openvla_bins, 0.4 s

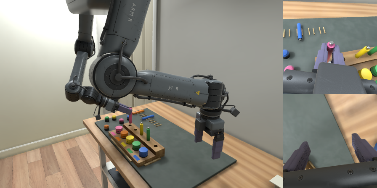R 236 190 679, 2 94 33, 29 31 -91, 94. L -64 86 963, 87 38 33, 22 31 -93, 15. Base. Camera 527, -1 -95 -32

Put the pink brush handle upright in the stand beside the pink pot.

128 128 128 128 128 128 254 124 131 126 131 131 122 0 128 128 128
